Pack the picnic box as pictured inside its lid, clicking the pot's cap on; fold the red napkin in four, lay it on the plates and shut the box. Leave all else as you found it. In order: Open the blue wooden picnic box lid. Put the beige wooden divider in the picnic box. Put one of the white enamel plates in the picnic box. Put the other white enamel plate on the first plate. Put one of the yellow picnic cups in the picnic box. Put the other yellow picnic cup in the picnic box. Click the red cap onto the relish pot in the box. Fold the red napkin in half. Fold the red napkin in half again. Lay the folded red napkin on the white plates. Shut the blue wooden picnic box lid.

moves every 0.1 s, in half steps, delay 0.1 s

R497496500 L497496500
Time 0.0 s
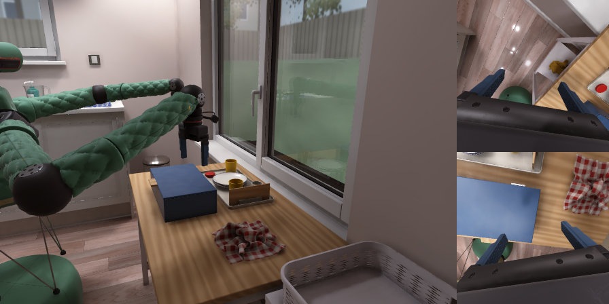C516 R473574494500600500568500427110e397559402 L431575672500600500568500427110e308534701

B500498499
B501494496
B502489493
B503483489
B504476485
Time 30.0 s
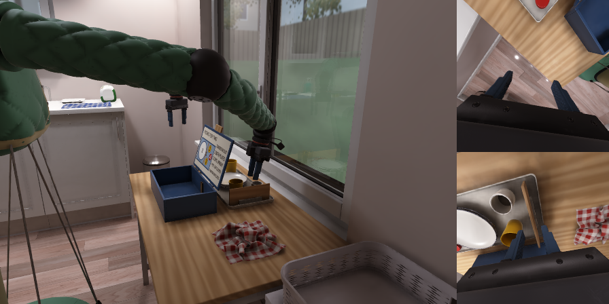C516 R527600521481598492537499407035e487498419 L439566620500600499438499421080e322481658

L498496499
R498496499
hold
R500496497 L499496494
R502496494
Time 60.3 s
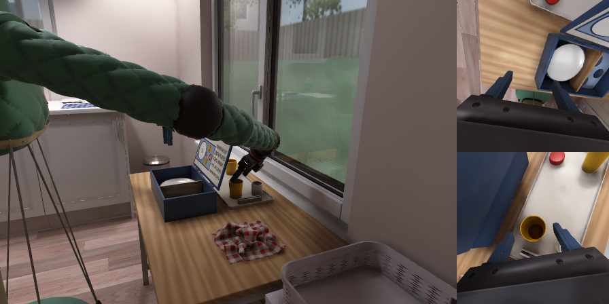C516 R514603532452581534558500581080e483516407 L434580584501599487531487406080e331487657

L508470567508556499500e499482502
L510470569508556499500e499484502
L507472569508556499500e493486503
L509470570508556496500
L509470570508556496500
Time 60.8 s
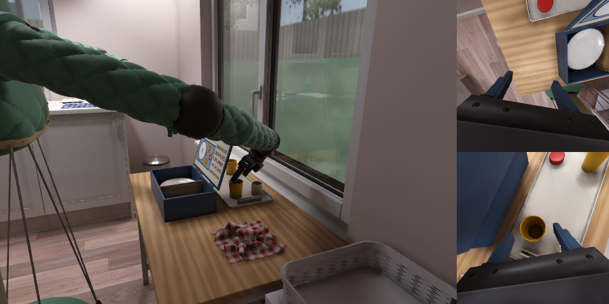C516 R514603532452581534559500581080e482516407 L437573602498600494481494402080e327482658

L510470569508554496500
L510472566507552497500
L507476552505542496500
L505484531504528498500
L503490517503516500500
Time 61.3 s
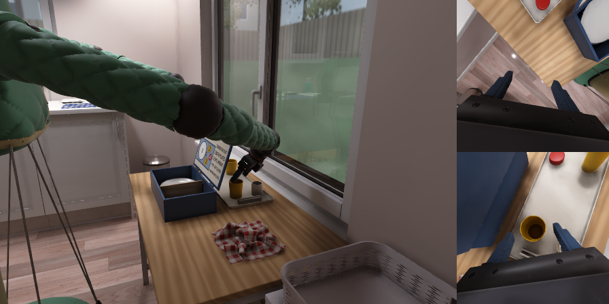C516 R514603532452581534559500581080e482516407 L439567618500600499442499419080e322480658

L501494506
hold
hold
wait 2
R501496496
hold
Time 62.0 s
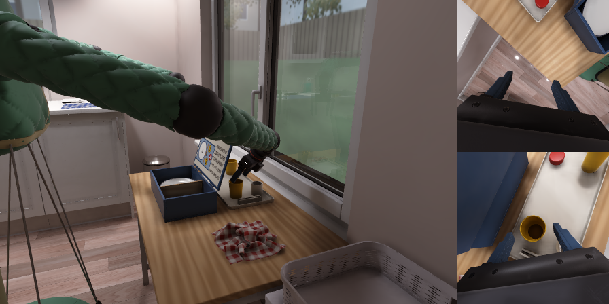C516 R514603531452581534559500581080e482516407 L440566620500600500438500421080e322480658

hold
hold
R493506503
R485518507
R476532513
R475538514
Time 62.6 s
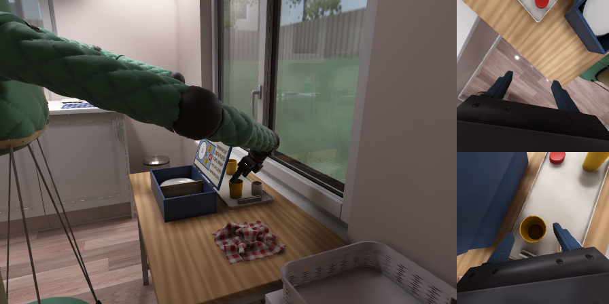C516 R512606532452581534559500581080e482518408 L440566620500600500438500421080e322480658

R475534514
R484522508e494516530
R490510503
hold
hold
